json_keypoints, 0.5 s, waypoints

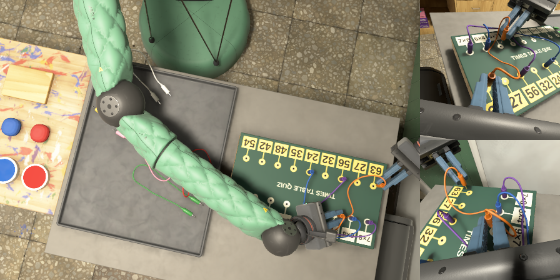R 870 420 91, -19 82 -53, 97 23 0, 10. L 780 545 91, 60 -60 -53, -71 -71 0, 11. Base. Camera 801 86 1137, -13 0 -99, 0 100 0
{"right": {"points": [892.8, 321.5, 155.3, 854.9, 416.9, 91.4, 884.3, 423.8, 91.3]}, "left": {"points": [708.8, 617.1, 154.6, 769.6, 534.1, 90.9, 791.2, 555.7, 90.8]}, "base": [0.0, 0.0, 0.000]}

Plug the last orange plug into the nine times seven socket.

{"right": {"points": [892.8, 320.9, 153.6, 860.1, 417.4, 89.5, 879.6, 421.9, 89.4]}, "left": {"points": [709.1, 617.2, 153.7, 773.5, 538.0, 89.8, 787.7, 552.1, 89.7]}, "base": [0.0, -0.1, -0.001]}
